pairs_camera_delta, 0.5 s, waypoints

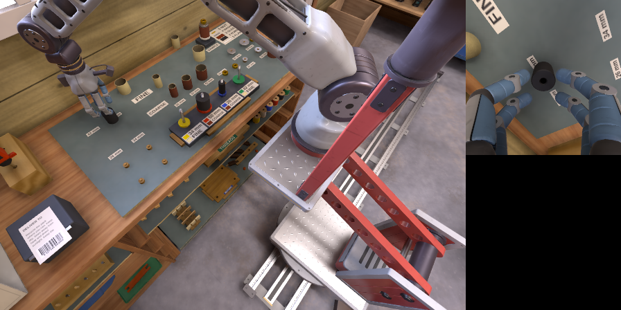R -424 -159 711, -1 50 87, 31 83 -47, 33, tips 19 -25 146, 18 24 146, -18 25 146, -18 -25 147. Base. Camera 1444, 1 -49 -87

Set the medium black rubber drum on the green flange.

position x=+0 y=+15 z=+27 rotation rx=-0.1 ry=-0.1 rz=+0.0 grip=+1 thumb thumb_x=+0 thumb_y=+0 thumb_z=+0 index index_x=+0 index_y=+1 index_z=+0 middle middle_x=+0 middle_y=+0 middle_z=+0 ring ring_x=+0 ring_y=+0 ring_z=+0 | base forward=+0 left=+0 turn_left=+0.0
